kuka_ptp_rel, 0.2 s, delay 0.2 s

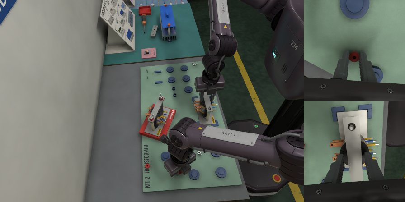R joints 116 11 -113 111 -65 18 98, 386 3 894, 0 0 -100, -100 -1 0, 36. L joints 105 42 -125 85 -65 13 -107, 539 289 811, 0 0 -100, -86 -51 0, 18. Torso joints 658. Base. Camera 587 587 1659, 4 -61 -79, -100 4 -9

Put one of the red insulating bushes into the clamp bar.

R: PTP_REL {A1 2.12, A2 2.39, A3 0.79, A4 1.79, A5 -0.51, A6 1.55, A7 -3.74}
R: GRIP(27.8)
L: PTP_REL {A1 2.08, A2 0.64, A3 1.54, A4 1.90, A5 -2.89, A6 0.47, A7 3.73}
L: GRIP(9.6)
